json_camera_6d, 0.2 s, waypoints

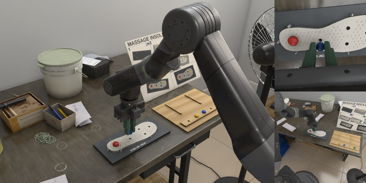R -28 147 1061, -1 86 51, 77 -32 55, 16. Base. Camera 1473, 0 -86 -51
{"arm": {"position": [-0.028, 0.147, 1.061], "rotation": [-0.635, -0.396, 0.664, 0.773, -0.317, 0.550], "gripper": 0.016}, "base": [0.000, 0.000, 0.000]}

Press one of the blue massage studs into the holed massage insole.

{"arm": {"position": [-0.027, 0.146, 1.062], "rotation": [-0.629, -0.393, 0.671, 0.778, -0.318, 0.542], "gripper": 0.000}, "base": [0.000, 0.000, -0.001]}
